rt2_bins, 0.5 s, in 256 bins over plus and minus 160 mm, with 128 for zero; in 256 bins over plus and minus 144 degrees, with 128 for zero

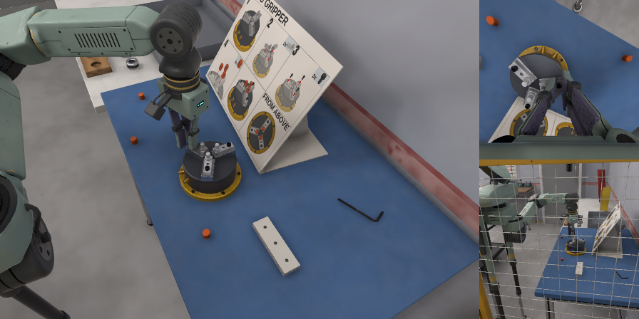R 570 141 102, 0 0 -100, -40 92 0, 8. Camera 419 -334 601, 33 57 -75, 88 -47 4

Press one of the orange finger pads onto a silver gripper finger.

0 128 128 129 128 128 128 205
